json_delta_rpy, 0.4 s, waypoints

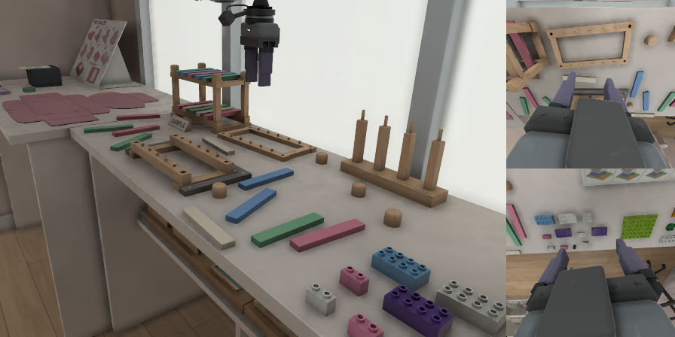R 267 -669 228, 0 0 -100, 13 -99 0, 92. L 452 20 166, 0 0 -100, -19 -98 0, 55. Base. Camera -133 -715 308, 58 73 -36, 79 -61 2

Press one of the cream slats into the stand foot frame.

{"right": {"position": {"x": -36.6, "y": 117.0, "z": -78.6}, "rotation": {"roll": 0.1, "pitch": -0.2, "yaw": 24.2}, "grip": 0.40}, "left": {"position": {"x": -24.9, "y": 13.5, "z": -34.2}, "rotation": {"roll": 0.1, "pitch": 0.0, "yaw": -24.9}, "grip": 0.40}, "base": {"forward": 0.0, "left": 0.1, "turn_left": 0.0}}
